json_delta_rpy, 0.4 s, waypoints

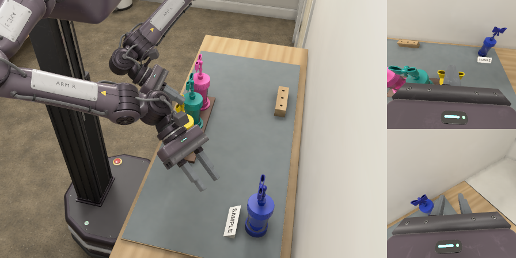R 516 -451 1102, 72 -44 -53, -52 -85 0, 33. L 358 -119 1034, 85 0 -52, 0 -100 0, 0. Base. Camera 614 -995 1823, -17 69 -71, 97 24 1

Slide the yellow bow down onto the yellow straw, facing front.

{"right": {"position": {"x": 0.9, "y": -0.3, "z": -0.6}, "rotation": {"roll": 0.0, "pitch": 0.1, "yaw": 0.0}, "grip": 0.55}, "left": {"position": {"x": 0.9, "y": 0.4, "z": 9.7}, "rotation": {"roll": 0.1, "pitch": 0.3, "yaw": -0.1}, "grip": 0.01}, "base": {"forward": 0.0, "left": -0.1, "turn_left": 0.0}}
